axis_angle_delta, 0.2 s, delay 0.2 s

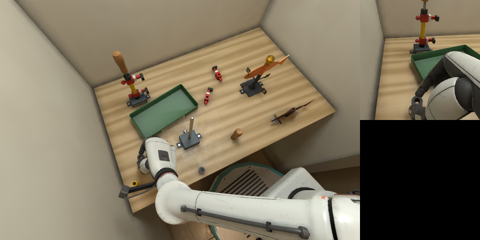R 562 395 65, 32 40 -86, 79 -62 0, 6, tips 22 47 175, 22 86 177, 9 62 94, -14 57 84, -30 58 76. Base. Camera 376 336 711, 32 -21 -92, -57 -82 -1

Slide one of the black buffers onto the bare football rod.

position: -0.8 -3.5 9.1; rotation: -0.23 0.27 0.93 8.2; gripper: 0.0; thumb: 0.2 2.3 -0.7; index: 0.4 -2.2 -0.8; middle: 0.0 0.1 -0.4; ring: -0.1 0.2 -0.3; little: 0.0 0.1 -0.3
base: 0.0 0.0 0.0
